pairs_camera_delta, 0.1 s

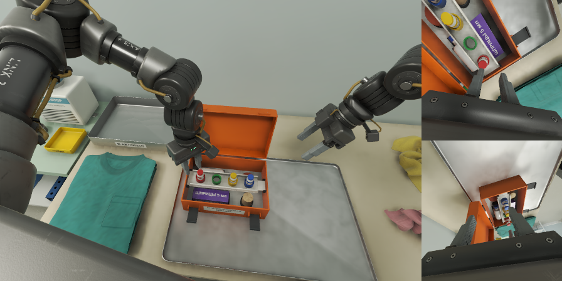R 269 15 591, -47 56 68, -14 71 -69, 66. L -56 80 628, 3 69 72, -81 44 -39, 31. Base. Camera 689, 0 -64 -77

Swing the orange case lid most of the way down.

R: position x=-21 y=-59 z=+11 rotation rx=-0.5 ry=-13.2 rz=+12.3 | L: position x=-30 y=+0 z=+5 rotation rx=-6.0 ry=+4.5 rz=+0.8
